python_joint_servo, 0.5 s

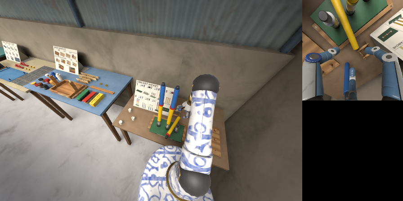R joints 9 47 -12 98 28 39 -42, 536 -118 174, 5 13 -99, 100 4 5, 71, tips 0 -44 147, 38 22 147, -38 22 146. Torso joints 576. Base. Camera 18 153 918, 66 2 -75, 2 -100 0
arm.servo_j([0.156, 0.819, -0.216, 1.705, 0.486, 0.684, -0.732])
arm.gripper.move(0.071)
arm.move_thumb(0.000, -0.044, 0.147)
arm.move_index(0.038, 0.022, 0.147)
arm.move_middle(-0.038, 0.022, 0.146)
torso.move(0.576)
base.move(0.000, 0.000, 0.000)

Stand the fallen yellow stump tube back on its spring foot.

arm.servo_j([0.183, 0.962, -0.144, 1.710, 0.586, 0.510, -0.703])
arm.gripper.move(0.072)
